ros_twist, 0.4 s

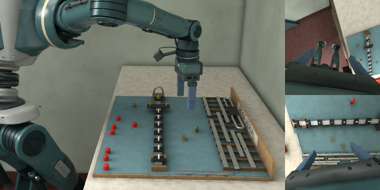R 197 -556 152, 0 -1 -100, 71 70 -1, 110. L 352 -10 336, 0 0 -100, 0 -100 0, 110. Base. Camera -775 -1076 564, 77 54 -34, 57 -82 0

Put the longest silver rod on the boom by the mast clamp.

right_twist: {linear: {x: -0.005, y: 0.000, z: -0.010}, angular: {x: 0.02, y: -0.01, z: -0.02}}
right_gripper: {position: 0.110}
left_twist: {linear: {x: 0.000, y: 0.000, z: 0.000}, angular: {x: 0.00, y: 0.00, z: 0.00}}
left_gripper: {position: 0.110}
cmd_vel: {linear: {x: 0.000, y: 0.000}, angular: {z: 0.000}}
